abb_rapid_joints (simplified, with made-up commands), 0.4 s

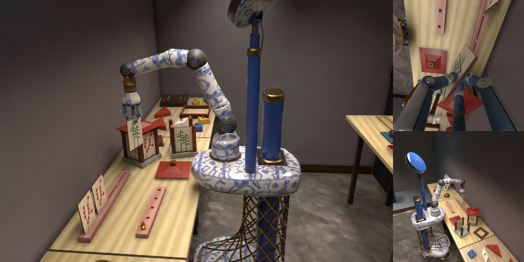R joints -8 17 -10 88 3 75 18, 514 8 354, 0 1 -100, 94 -33 0, 0, tips 0 -9 146, 5 5 146, -5 5 145. Torso joints 578. Base. Camera 6 1474 920, 12 -91 -39, -99 -12 -3
MoveAbsJ [-8.3,16.7,-9.6,88.0,3.3,75.3,17.7], v10, fine, tool0;
g_MoveTo 0.0;
Set_thumb [0.0,-9.3,145.7];
Set_index [4.8,4.5,145.6];
Set_middle [-5.0,4.5,145.3];
Set_torso [578.1];
Set_base [0.0,0.0,0.0];

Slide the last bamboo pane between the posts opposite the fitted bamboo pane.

MoveAbsJ [-1.0,10.9,-15.3,94.0,3.3,76.0,17.1], v300, fine, tool0;
g_MoveTo 39.6;
Set_thumb [0.0,19.7,125.2];
Set_index [-27.9,-15.9,112.8];
Set_middle [27.6,-15.6,111.9];
Set_base [0.2,-0.2,0.0];
